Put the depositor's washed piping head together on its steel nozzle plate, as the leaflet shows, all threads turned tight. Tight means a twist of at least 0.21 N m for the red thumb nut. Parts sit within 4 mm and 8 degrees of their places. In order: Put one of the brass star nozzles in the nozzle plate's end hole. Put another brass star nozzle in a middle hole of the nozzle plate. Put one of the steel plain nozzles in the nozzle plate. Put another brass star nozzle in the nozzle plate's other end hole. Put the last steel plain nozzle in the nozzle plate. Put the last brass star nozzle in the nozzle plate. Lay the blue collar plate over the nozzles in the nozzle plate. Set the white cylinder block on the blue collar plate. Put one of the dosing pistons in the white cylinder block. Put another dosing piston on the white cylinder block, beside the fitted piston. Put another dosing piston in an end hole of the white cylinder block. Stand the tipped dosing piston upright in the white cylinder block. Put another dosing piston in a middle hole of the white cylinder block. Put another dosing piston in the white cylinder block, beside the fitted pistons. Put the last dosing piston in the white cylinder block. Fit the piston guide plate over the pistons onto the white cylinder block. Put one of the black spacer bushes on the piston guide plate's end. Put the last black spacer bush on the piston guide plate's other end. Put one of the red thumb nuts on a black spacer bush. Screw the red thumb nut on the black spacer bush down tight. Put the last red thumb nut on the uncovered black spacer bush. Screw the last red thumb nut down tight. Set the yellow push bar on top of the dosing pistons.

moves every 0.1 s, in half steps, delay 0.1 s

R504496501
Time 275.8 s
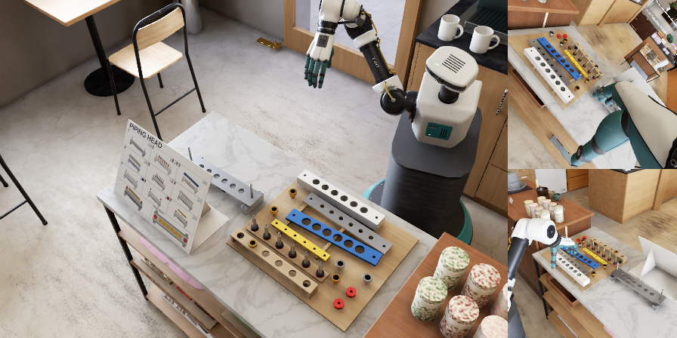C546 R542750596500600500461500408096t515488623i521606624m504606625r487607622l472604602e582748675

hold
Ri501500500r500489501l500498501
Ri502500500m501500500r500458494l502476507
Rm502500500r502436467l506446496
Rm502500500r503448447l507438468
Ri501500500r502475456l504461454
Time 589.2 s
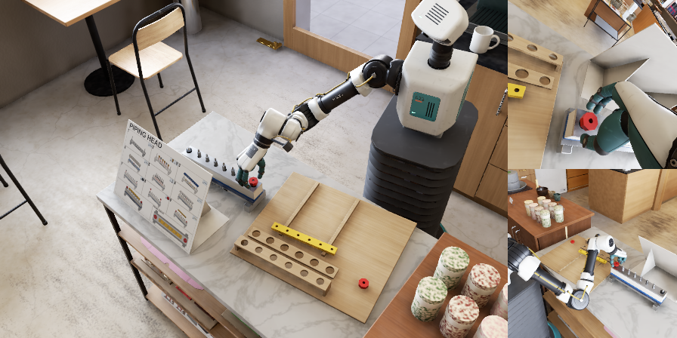C546 R478808530500600499419500441041t513518624i524574625m506575625r490540560l478539555e527804605

R503498499502446501500r500500502l500500503
R504496502499416502500r500500502
R504496502498406499500r500500502l500500502
R502494501498408499500r500500502
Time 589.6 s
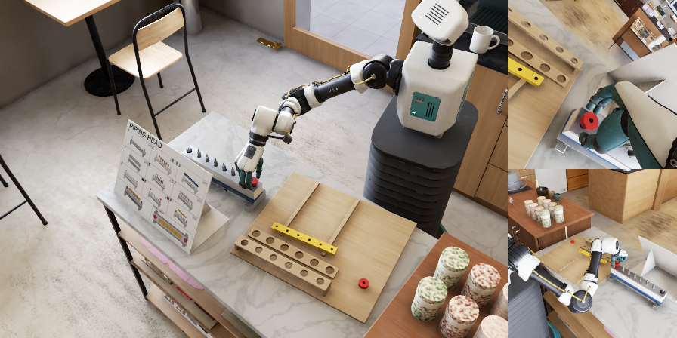C546 R478808531500600500450500413040t515519625i524574626m506574625r490540563l478539558e522794617

R502494496497436501500r500500502
hold
R505494498498494499500
Rt500504500i500497500m500498500
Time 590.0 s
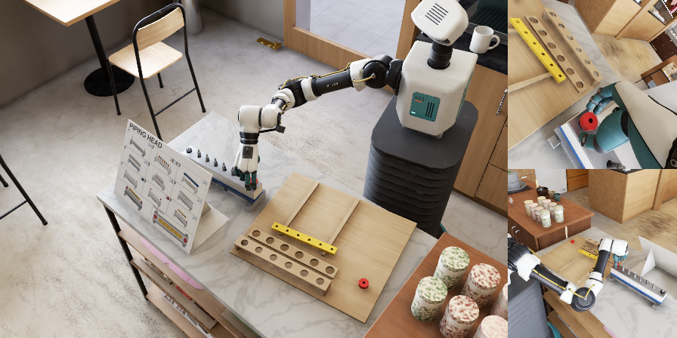C546 R478808530500600500485500401040t515519625i524574626m506574625r490540565l478539559e518786620

R502496501t501507499
Rt500503500i500498500m500498500
hold
Rt500502500i500496500m500497500
Rt500505500i500495500m500495500
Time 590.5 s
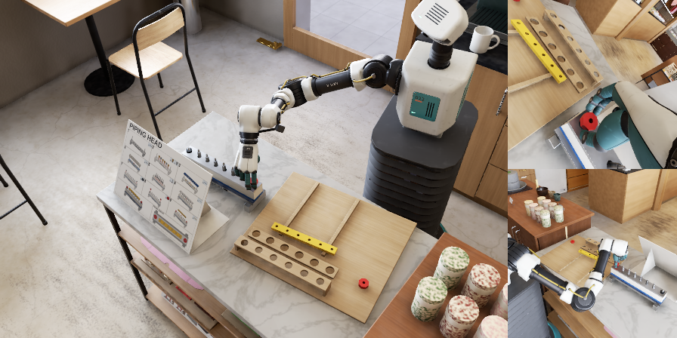C546 R478808530500600499485499401033t515523625i524571625m506572625r490540566l478539559e518786620

Ri500494500m500495500
Rt500500499i500494500m500495500
Rt500499500i500494500m500495500
Ri500499500m500498500
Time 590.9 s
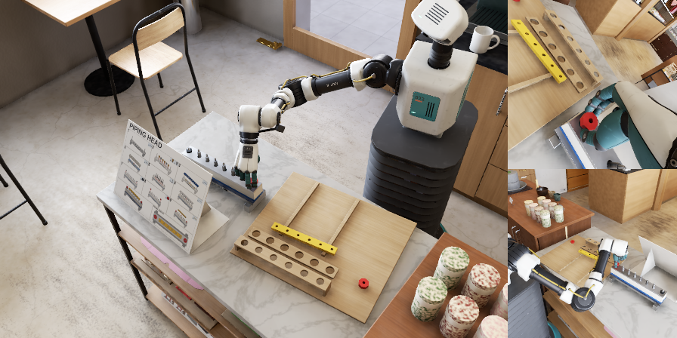C546 R478808530500600499485499401026t515524624i524565626m506566625r490540566l478539559e518786620

Rt501514497i499495498m500496498
Rt503529492i498489496m500491496r500500498l501500498
R502496501500502500500t504539484i497483493m499485492r500500497
R502494501500522500500l501500497
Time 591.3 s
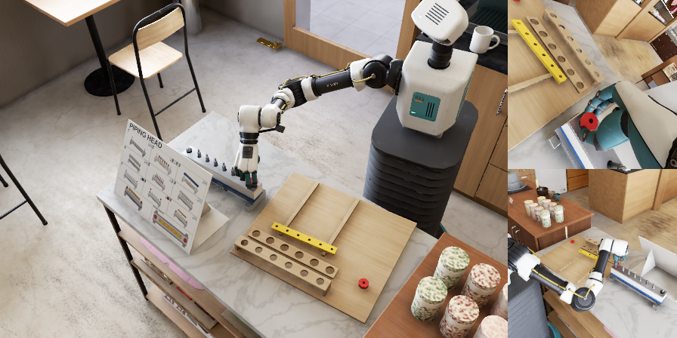C546 R478808530500600499485499401022t516526624i524564625m507565625r490540565l479539558e518786620

R503496499500548500500i497481493m499483492r500500497
R500494500499564502500r500500497l500500498
R500494500499568502500t507536485l500500498
R497494501502570501500t510536485i497484494m499481492r500500497l500501498
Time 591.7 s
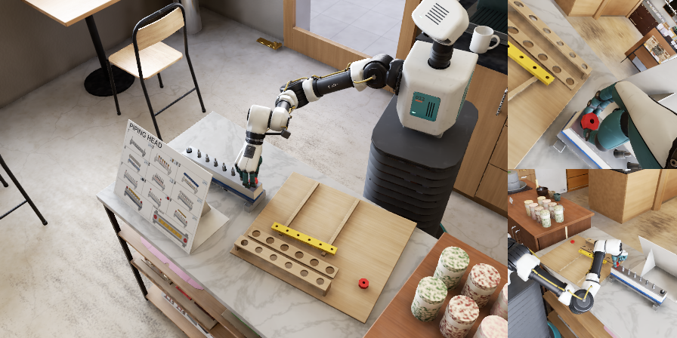C546 R479808530500600499453499412020t509528624i525561625m507566625r490540561l479540555e520789621

R496494503502570501500t514536485m498480491l500501498
R498494504502550501500
R498494504502524501500t518536485i496487495m497479491r500501498l500501498
Rt520536485l500501498
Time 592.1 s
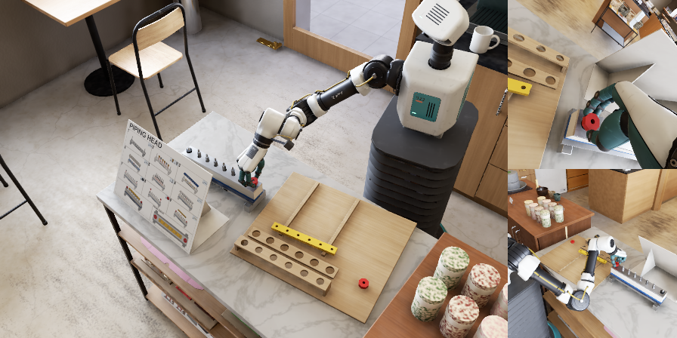C546 R479808530501600499424500435018t505529623i526559624m506566625r490540559l479540553e526802609

hold
Rt516532488i496487495m501484493r500501499
Rt508514497i498494498m501493498
Rt499499500i500501500m500501500r500500501l500500501
Rt499497500i500503500m499503500r500499501
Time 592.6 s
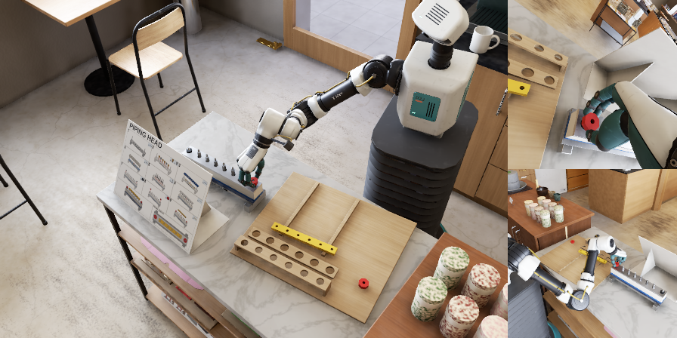C546 R479808530501600499423500436019t506528623i526560625m505566625r491541557l478541551e526803607

Rt500496500i500505500m499504500
Rt505489500i500514500m500512500r500500502l501498502
Rt507490501i500514500m501508500r500500502l500498504
Rt508494501i498511500m502504500r499501505l500500503
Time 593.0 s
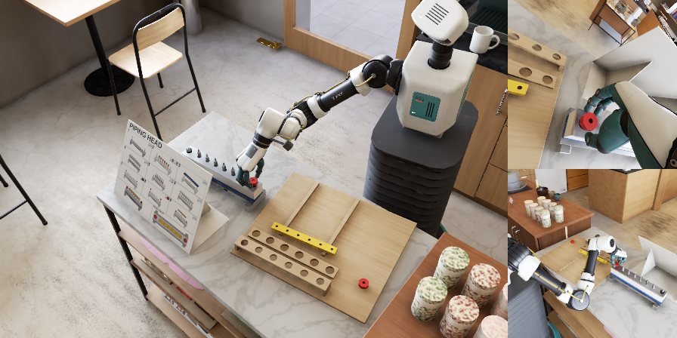C546 R478808530500600500423500437036t507520624i526570625m504574625r491540559l479540553e526803607

Rt505500500i498503500r499500504l500500503
Rt503502500i498499500l500500503
Rt502501500r500500502l500500502
Rr500500502l500500502
R502494501r500500502l501500501
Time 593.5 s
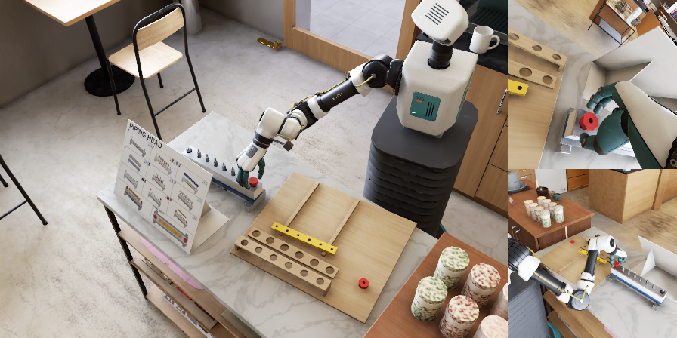C546 R478808530500600500422500437042t514518624i524576625m506575625r490541564l478540558e526803607

Rr500500502
Rl501499501
R504486500
R506474496500498500500t500499500i500501500m500501500
